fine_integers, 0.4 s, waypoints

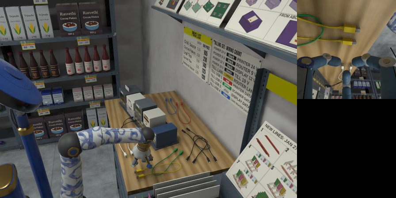R 407 115 930, -1 41 -91, -88 44 21, 26, tips 0 -21 133, 18 10 133, -18 10 133. Base. Camera 69 -774 1790, 36 81 -46, 91 -42 -2
40711,11453,93044,-14739,24880,5375,2582,0,-2114,13287,1807,1044,13255,-1789,1045,13255,0,0,0

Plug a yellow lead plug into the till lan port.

41721,11472,90666,-14623,24929,5349,2611,0,-2128,13284,1799,1106,13251,-1811,1066,13251,-2,1,0
